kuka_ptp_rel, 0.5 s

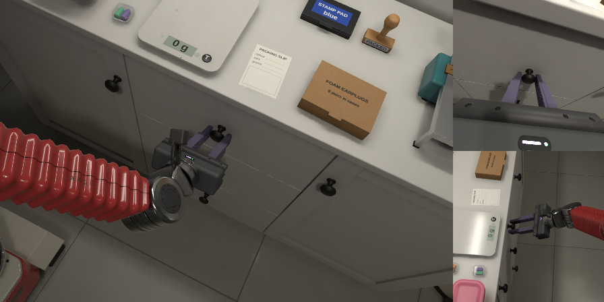R joints -28 76 62 -93 -45 -134, 650 554 657, 6 83 -55, 99 0 10, 34. Camera 747 203 1367, -8 42 -90, 90 43 12

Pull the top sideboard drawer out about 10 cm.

PTP_REL {A1 2.24, A2 -1.72, A3 4.02, A4 0.62, A5 -1.36, A6 -3.30}
GRIP(1.0)
